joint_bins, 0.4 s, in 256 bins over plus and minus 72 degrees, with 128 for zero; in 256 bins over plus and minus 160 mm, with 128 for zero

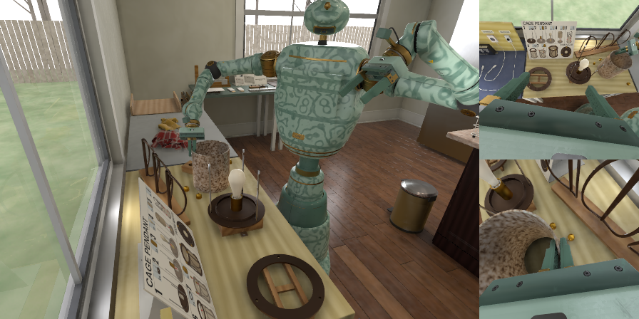R joints 71 73 -100 97 -81 28 -46, 475 -345 165, 45 45 -77, 71 -70 0, 6. L joints 59 79 -20 126 -108 91 -25, 416 292 531, 59 -44 -68, -67 -73 -10, 110. Torso joints 426. Base. Camera 1169 539 698, -68 -58 -45, -66 75 2

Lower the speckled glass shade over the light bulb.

143 138 133 142 115 148 138 0 128 128 128 128 128 128 128 255 128 128 128 128
